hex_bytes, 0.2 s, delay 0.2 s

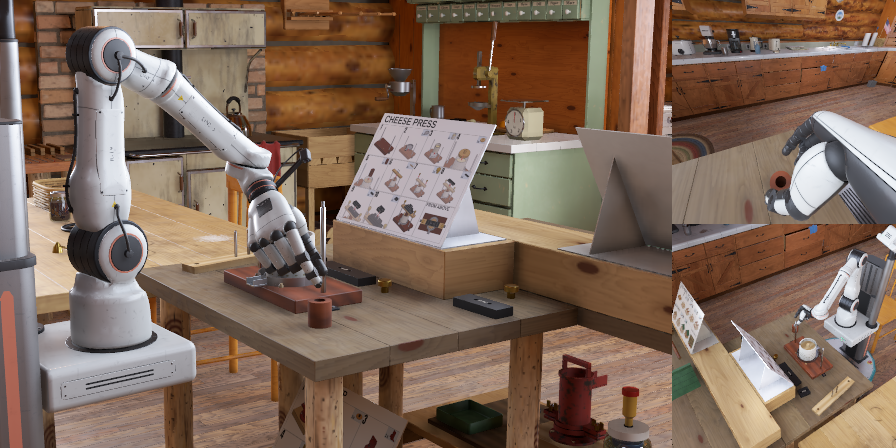R -37 459 1926, 55 83 -6, -10 0 -99, 43, tips 21 22 177, 22 111 178, 9 62 105, -14 57 94, -30 56 84. Base. Camera 567, 0 18 98, 100 0 0

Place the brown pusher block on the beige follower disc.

76F7FA8CC800800800AF3800800800800800800800800800800800800800800800800800800
